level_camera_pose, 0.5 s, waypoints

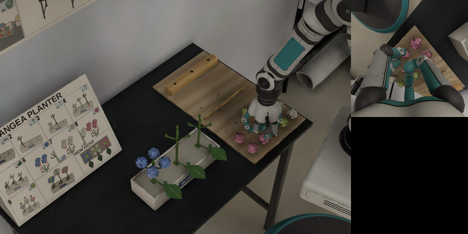R 278 1442 1175, 0 100 -1, -59 1 81, 35, tips 0 -24 147, -11 4 125, 18 25 147, 12 -18 99, -29 -10 147. Base. Camera 1545, 0 76 65, 100 0 0
R569861544500600499441501581035t500500500i500500500m500500500r500500500l500500500 B500500500

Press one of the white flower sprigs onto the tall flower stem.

R583870558501600500442500581034i498500500m500499500r499501503l501500501
